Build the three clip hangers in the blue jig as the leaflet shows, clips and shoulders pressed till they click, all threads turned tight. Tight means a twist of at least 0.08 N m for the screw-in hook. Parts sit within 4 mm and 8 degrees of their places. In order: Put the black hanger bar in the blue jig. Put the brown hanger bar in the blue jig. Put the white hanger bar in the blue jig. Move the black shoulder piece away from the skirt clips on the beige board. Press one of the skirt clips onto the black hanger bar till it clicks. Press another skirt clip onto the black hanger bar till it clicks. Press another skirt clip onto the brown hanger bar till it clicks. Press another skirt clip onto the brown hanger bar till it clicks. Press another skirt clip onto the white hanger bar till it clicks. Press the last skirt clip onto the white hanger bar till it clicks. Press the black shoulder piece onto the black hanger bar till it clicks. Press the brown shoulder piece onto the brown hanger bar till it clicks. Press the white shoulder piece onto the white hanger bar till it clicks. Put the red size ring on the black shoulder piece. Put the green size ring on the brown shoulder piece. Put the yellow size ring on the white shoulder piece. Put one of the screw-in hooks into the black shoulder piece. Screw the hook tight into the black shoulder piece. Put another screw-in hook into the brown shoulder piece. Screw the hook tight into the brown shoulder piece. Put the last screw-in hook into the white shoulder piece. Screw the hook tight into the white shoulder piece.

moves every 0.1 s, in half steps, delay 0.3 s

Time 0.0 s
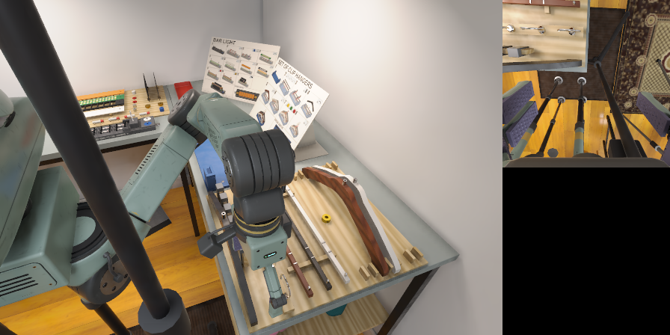C539 R498614311500600500537500407120e464581390

hold
B501502500
B502509500
B504518500
B505526500
B507532500
B508535500
B508536500
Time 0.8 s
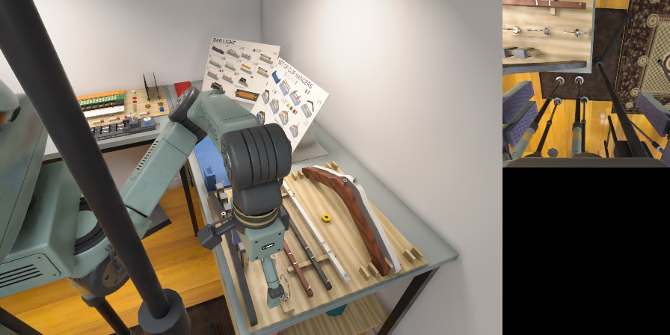C539 R497614318500600500537500407120e463580397

B508535500
B507532500
B506526501
B504519501
B502510500
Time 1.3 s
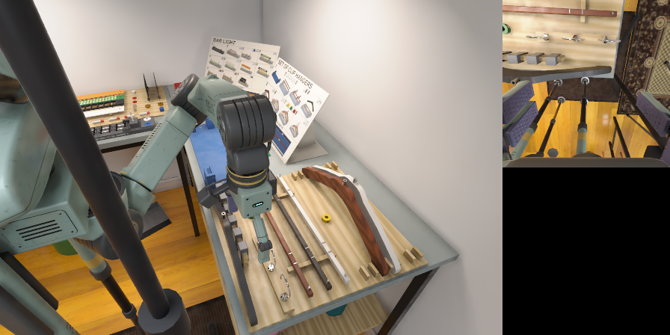C539 R494614338500600500537500407120e460581416

hold
hold
hold
hold
hold
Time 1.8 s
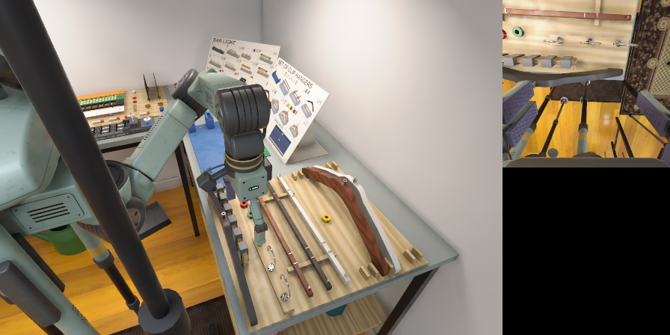C539 R493614343500600500537500407120e459581422

hold
R510512513500486500460
R520524526500470500460
R525530533500464500460
R526528532500462500460
R524526530500462500460
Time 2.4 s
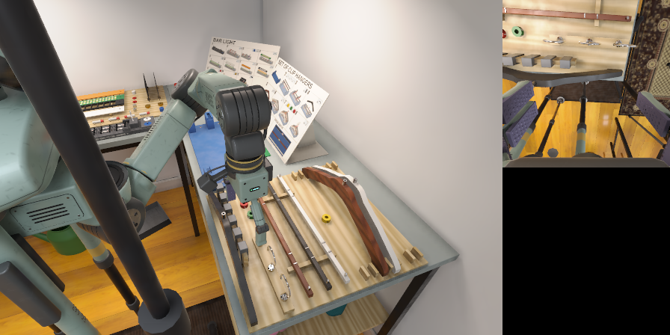C539 R494616345500600500543500410118e457581423

R523528529500464500460
R523528529500464500460
R523526529501464498460e490512512
R521524528501464498460e500524513
R520524526500464500468e498520512
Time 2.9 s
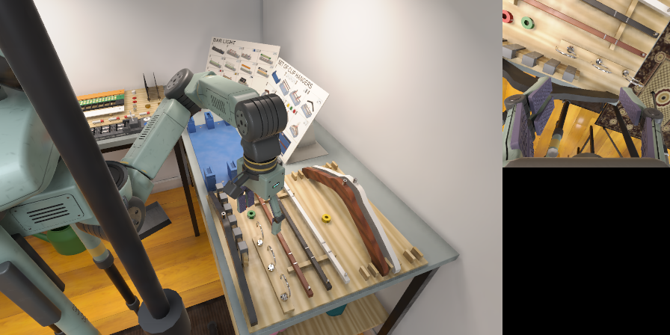C539 R501624353499600500572500430076e452582427

R521524525500464500500
R519522524501464498500
R518522522501464498500
R518522525500464500500
R518520522500464500500e498516509
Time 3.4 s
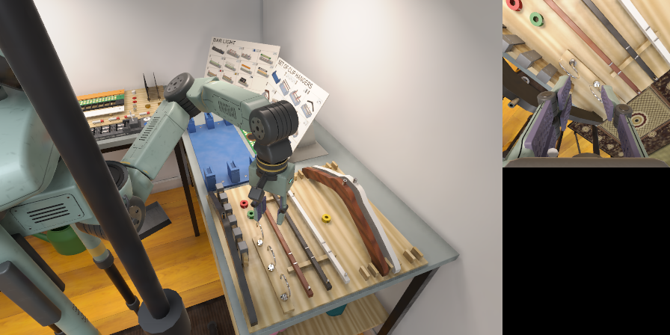C539 R507630361499600500591501459031e450585429

R516520521500464500500e505530512
R516520521500464500500e501518508
R515520520501462498500e495502503
R516520518501462498500
R516518518500464500500
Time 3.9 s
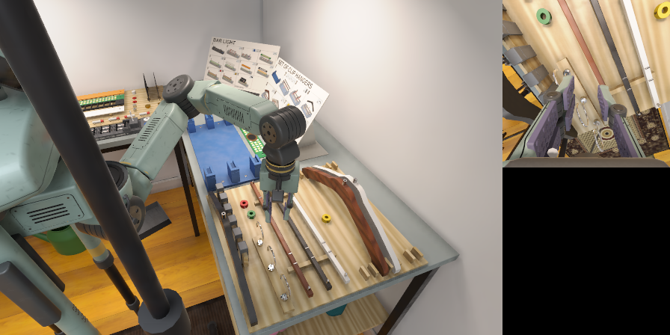C539 R511636367499600500600501493030e450589431

R515518520500464500500
R515520520500468500500
R523532529500482500500
R532544539
R531548538
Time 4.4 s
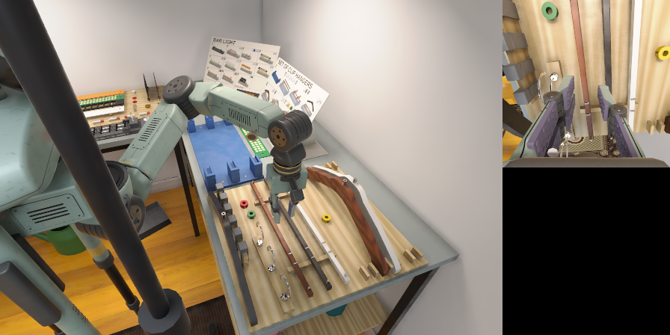C539 R516642372499600500596501528030e448588432

R523542529501500498500
R512524517
hold
R500500500
hold
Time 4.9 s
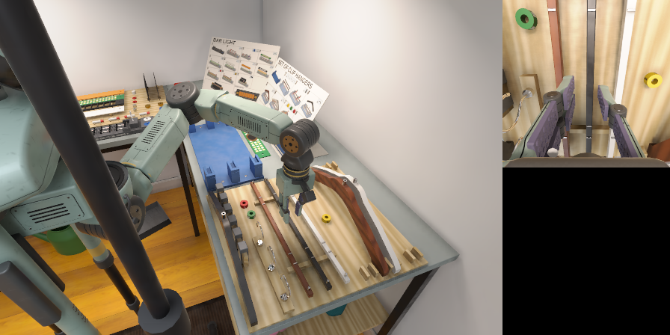C539 R523653381499600500594501533030e449594433

hold
hold
R500522500
R500542500
R500548500
R501544498
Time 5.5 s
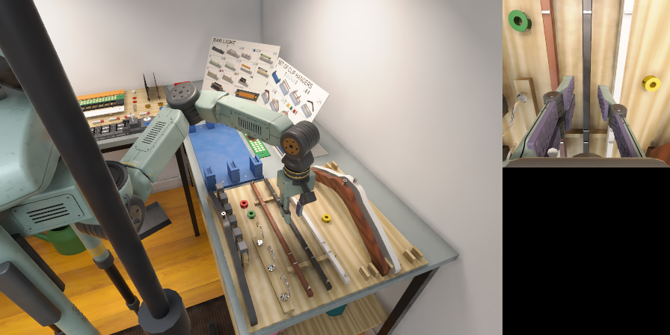C539 R523655381500600500594500533030e450595434

R500528500
R500512500
hold
hold
R502500501498500499470
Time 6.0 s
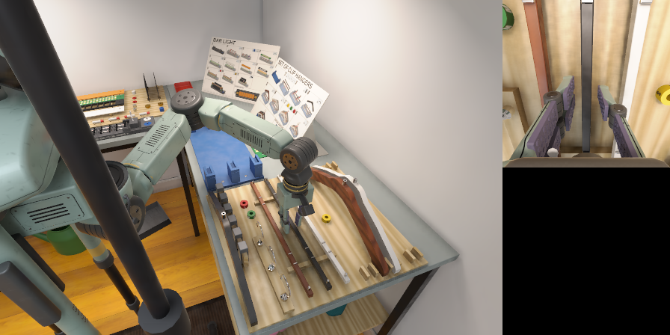C539 R523664381500600500594500533030e450599435

hold
R500500500
hold
hold
hold
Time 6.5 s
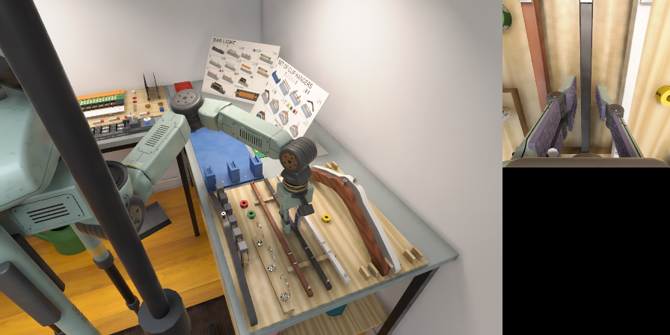C539 R523664381500600500594500533018e450600435

hold
hold
hold
hold
hold
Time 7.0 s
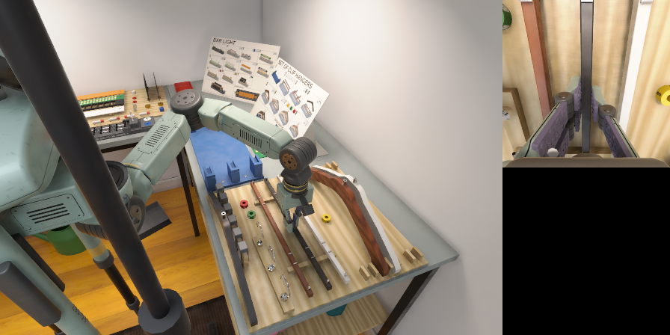C539 R523664381500600500594500533011e450600435

hold
R499472502
R496444507
R489430530
R480430556
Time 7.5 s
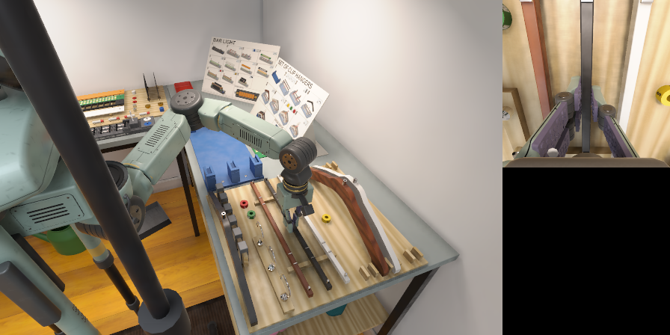C539 R523662381500600500594500533010e450599435

R472444578500500503500
R466462589
R463476596499500504500
R463484596498500506500
R464490597
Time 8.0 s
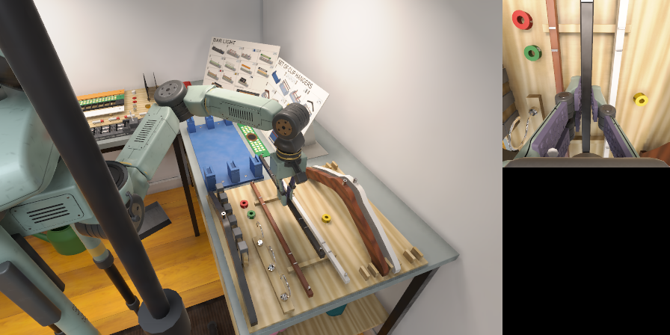C539 R517646398500600500594500533010e436593438

R464496597500500503500
R461498598499500504500
R463500596499500504500
R464502597502498504500
R462504600502498504500
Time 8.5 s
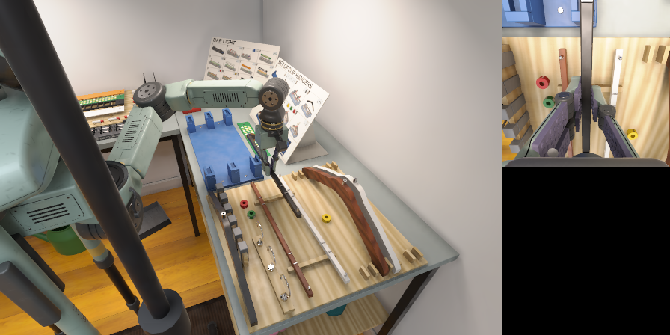C539 R506643425496600497594505533010e421597441

R462504600499500504500
R462506600e476492498
R463506599500500503500e479480494
R463504599502500504500e491486495
R464506597501500506500
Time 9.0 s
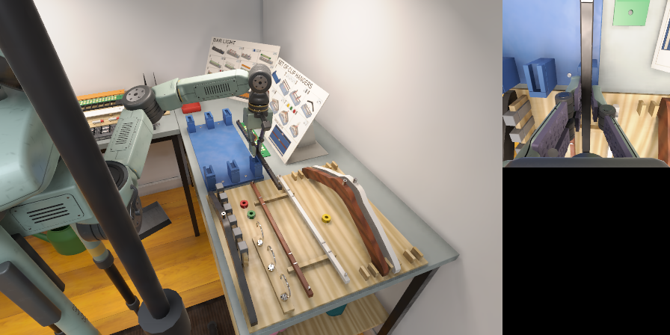C539 R496644452493600496594508533010e412598442

R464508597
R465510596500500503500
R465512593
R472516575
R481518552
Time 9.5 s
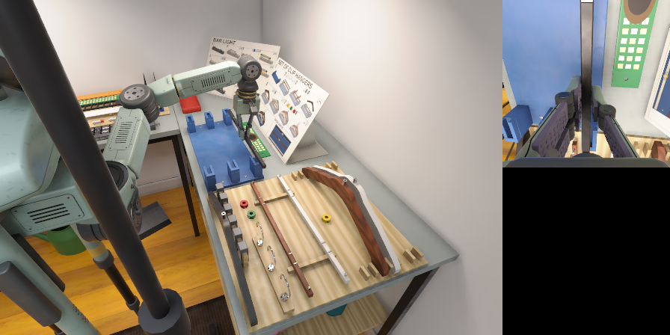C539 R485646479489599495594512533010e412598442

R493512525
hold
R503500500
hold
hold
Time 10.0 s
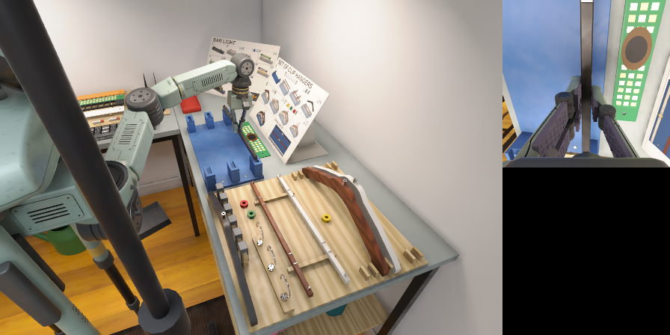C539 R481649491489599495594512533010e414601443

R503508500
R504514501
R504514501
R503510500
R503506497
R504506495
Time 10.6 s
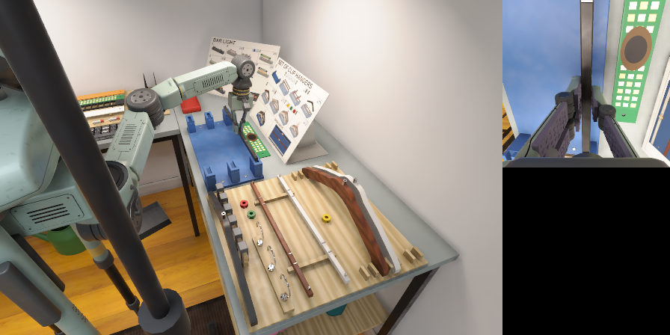C539 R482652491489599496594512533010e415602443

R505506497
R506504499
R506506502
R507506504
R503504503503500497500
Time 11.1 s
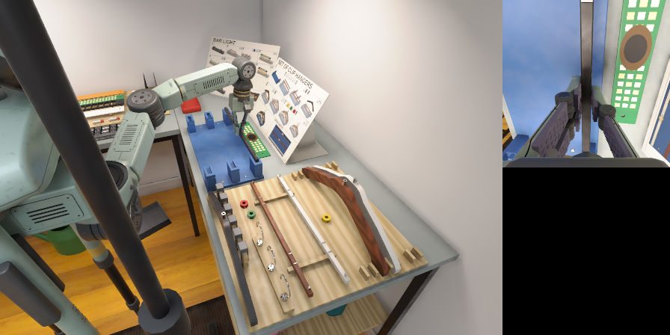C539 R482652491489599495594512533010e415602443

R503506503505500491500
R500512503506500484500
R500514500505500481500
R500510500505500488500
hold
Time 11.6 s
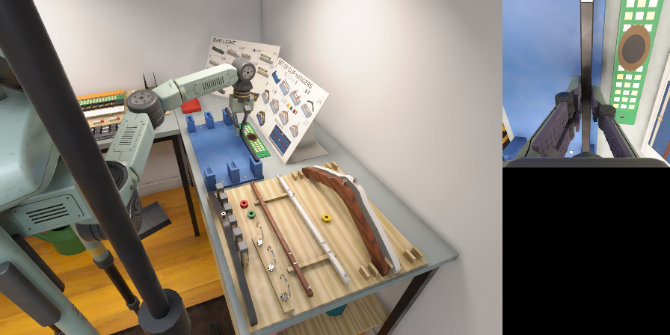C539 R482653491492600497594508533010e411603443

hold
R501502498500500500519
hold
R500502500
hold
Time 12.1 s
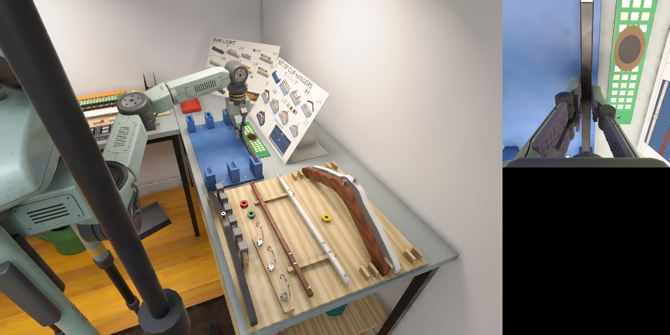C539 R482655491500600499594500533010e407605443

hold
hold
hold
hold
R501476496
